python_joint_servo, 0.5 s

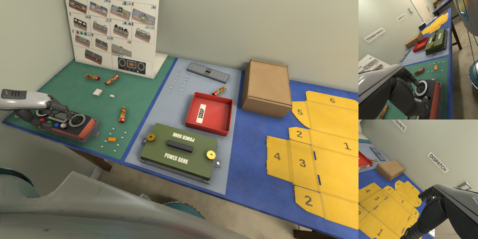R joints -8 75 76 125 94 -111 22, 314 -453 313, 0 0 -100, 100 0 0, 96, tips 15 -12 123, 21 106 124, 4 106 125. L joints 116 127 -108 122 113 -66 -55, 274 448 86, 2 -7 -100, -72 70 -7, 23, tips 18 -22 119, 15 -77 122, 6 -43 74. Torso joints 252. Base. Head 18 57. Camera 157 22 471, 52 17 -84, 31 -95 0
right.servo_j([-0.134, 1.300, 1.322, 2.190, 1.649, -1.946, 0.387])
right.gripper.move(0.096)
right.move_thumb(0.015, -0.012, 0.123)
right.move_index(0.021, 0.106, 0.124)
right.move_middle(0.004, 0.106, 0.125)
left.servo_j([2.027, 2.223, -1.884, 2.123, 1.970, -1.158, -0.957])
left.gripper.move(0.023)
left.move_thumb(0.018, -0.022, 0.119)
left.move_index(0.015, -0.077, 0.122)
left.move_middle(0.006, -0.043, 0.074)
torso.move(0.252)
base.move(0.000, 0.000, 0.000)
head.move(0.315, 0.994)

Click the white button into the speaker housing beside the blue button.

left.gripper.move(0.071)
left.move_thumb(0.015, 0.012, 0.123)
left.move_index(0.016, -0.106, 0.124)
left.move_middle(0.006, -0.043, 0.073)
